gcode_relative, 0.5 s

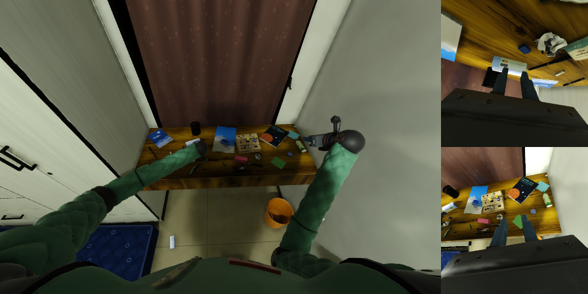R 666 -435 359, 73 10 -68, 14 -99 0, 29. L 852 165 76, 63 28 -72, -41 91 -1, 27. Base. Camera 141 -1 911, 65 -1 -76, -1 -100 0

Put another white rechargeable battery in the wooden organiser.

T1 G91 G1 X0.0 Y0.8 Z0.3
T2 G91 G1 X-17.5 Y119.5 Z-8.8 A-0.4 B1.4 C5.3 S27.5
